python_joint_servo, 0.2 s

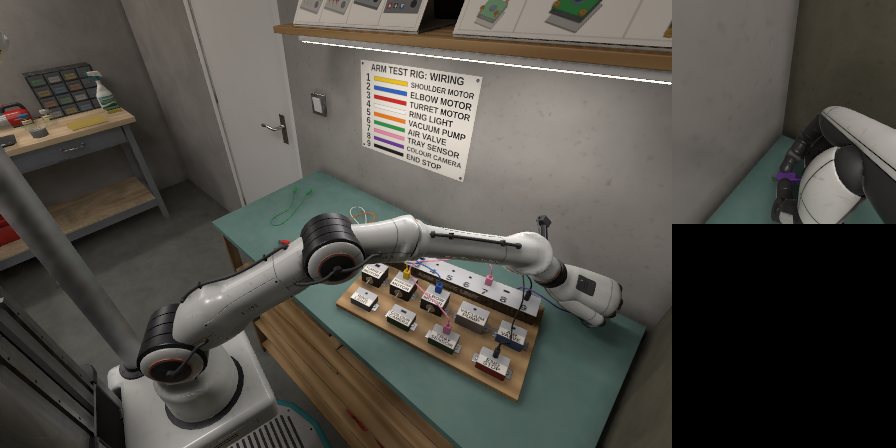R joints 20 56 55 -39 27 73, 922 -332 41, 48 12 -87, 39 -91 9, 0, tips 21 53 155, 26 79 158, 9 64 88, -14 61 79, -32 60 72. Torso joints 479. Base. Camera 159 -499 731, 38 70 -60, 85 -52 -7
arm.servo_j([0.355, 0.976, 0.955, -0.684, 0.475, 1.268])
arm.gripper.move(0.000)
arm.move_thumb(0.021, 0.053, 0.155)
arm.move_index(0.026, 0.079, 0.158)
arm.move_middle(0.009, 0.064, 0.088)
arm.move_ring(-0.014, 0.061, 0.079)
arm.move_little(-0.032, 0.060, 0.072)
torso.move(0.479)
base.move(0.000, 0.000, 0.000)

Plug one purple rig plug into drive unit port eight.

arm.servo_j([0.364, 1.000, 0.959, -0.636, 0.452, 1.304])
arm.move_thumb(0.027, 0.075, 0.143)
arm.move_index(0.030, 0.058, 0.144)
arm.move_middle(0.009, 0.065, 0.088)
arm.move_ring(-0.014, 0.061, 0.078)
arm.move_little(-0.032, 0.060, 0.071)
